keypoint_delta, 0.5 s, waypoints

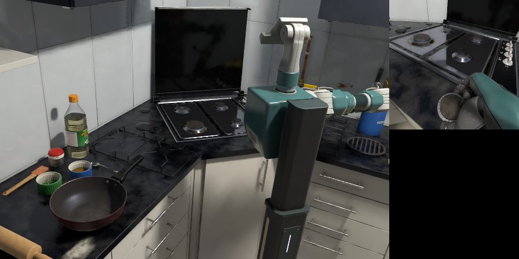R 404 835 1623, -42 87 -26, -52 0 85, 39, tips 15 8 124, 15 80 125, 7 43 71, -10 40 63, -21 39 57. Base. Camera 1751, 2 45 89, 100 -6 0

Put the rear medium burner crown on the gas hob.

R503491499489500516507500492t501516499i501486498m500500494r500500495l500500496 B500500500
